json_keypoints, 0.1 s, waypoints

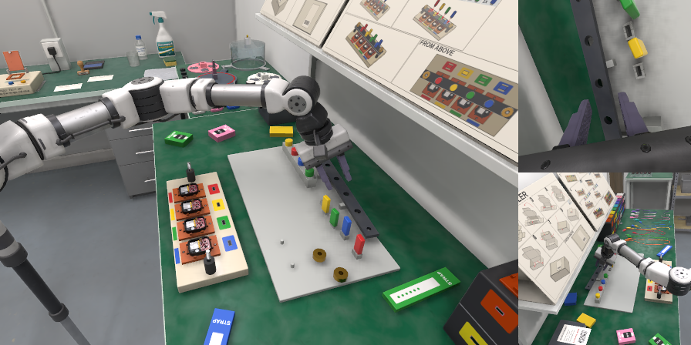R 944 -64 53, 38 -21 -90, -91 10 -41, 38. Base. Camera 601 -566 506, 23 77 -59, 95 -30 -2
{"arm": {"points": [897.5, -39.2, 161.0, 969.8, -67.2, 64.9, 917.2, -61.3, 41.1]}, "base": [0.0, 0.0, 0.000]}

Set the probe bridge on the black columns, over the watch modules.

{"arm": {"points": [907.3, -44.6, 155.5, 974.6, -65.2, 54.1, 920.7, -59.0, 33.6]}, "base": [-0.7, 0.1, 0.000]}
